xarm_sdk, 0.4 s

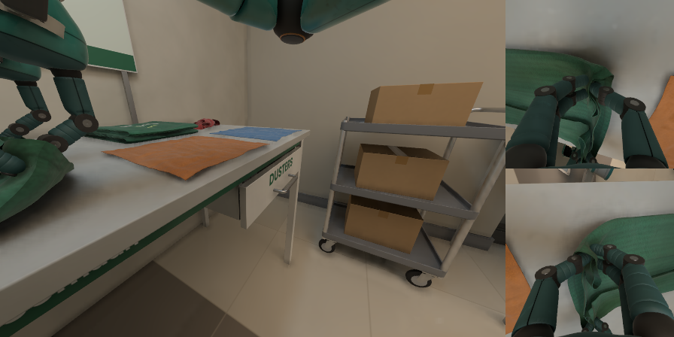R 412 39 857, -10 22 -97, -41 88 24, 0, tips 0 -6 142, 12 8 144, -12 8 145. L 590 121 860, -9 22 -97, 41 -88 -24, 0, tips 0 9 143, 12 -9 145, -12 -8 145. Base. Head -34 20. Camera 167 -53 901, 78 -53 -34, -56 -83 0
right.set_servo_cartesian([412.3, 39.3, 856.7, 166.3, 0.2, -155.2])
right.set_gripper_position(0)
right.move_thumb(0.0, -6.2, 142.1)
right.move_index(11.5, 7.8, 144.3)
right.move_middle(-11.5, 7.8, 144.9)
left.set_servo_cartesian([589.8, 120.7, 859.6, -166.4, -0.4, 25.0])
left.set_gripper_position(0)
left.move_thumb(0.0, 8.5, 143.0)
left.move_index(11.5, -8.9, 145.0)
left.move_middle(-11.5, -8.3, 144.6)
base.move(0.0, 0.0, 0.0)
head.move(-34.3, 20.0)

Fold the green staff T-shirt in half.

right.set_servo_cartesian([404.2, 56.2, 890.7, 167.3, -0.1, -155.1])
right.move_thumb(0.0, 11.5, 132.0)
right.move_index(11.5, -7.6, 137.3)
right.move_middle(-11.5, -7.4, 137.6)
left.set_servo_cartesian([582.1, 137.5, 893.3, -167.6, -0.1, 25.0])
left.move_thumb(0.0, -10.8, 132.0)
left.move_index(11.5, 7.1, 137.7)
left.move_middle(-11.5, 7.3, 137.4)
head.move(-34.2, 20.1)
